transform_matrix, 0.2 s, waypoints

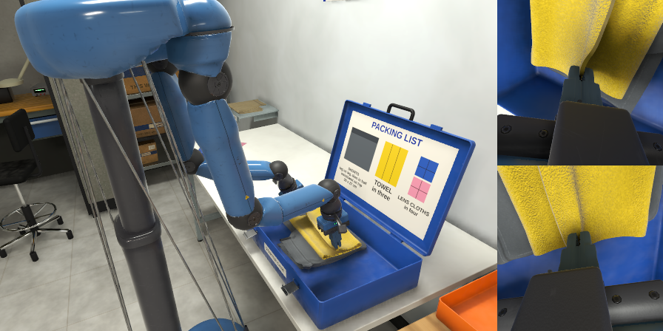R 493 -157 72, 17 -2 -99, 98 -8 17, 3. L 505 70 82, 47 -3 -88, -88 8 -47, 4. Base. Camera -133 -923 850, 35 83 -43, 91 -42 -7
right matrix: 0.085 0.982 0.171 0.493 0.996 -0.084 -0.016 -0.157 -0.001 0.171 -0.985 0.072; gripper: 0.003
left matrix: -0.085 -0.879 0.468 0.505 -0.996 0.077 -0.034 0.070 -0.006 -0.470 -0.883 0.082; gripper: 0.004
base: 0.000 0.000 0.000

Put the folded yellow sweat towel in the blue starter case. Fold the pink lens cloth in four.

right matrix: 0.085 0.982 0.169 0.490 0.996 -0.084 -0.017 -0.157 -0.002 0.169 -0.986 0.069; gripper: 0.000
left matrix: -0.084 -0.871 0.484 0.500 -0.996 0.077 -0.034 0.070 -0.007 -0.485 -0.875 0.076
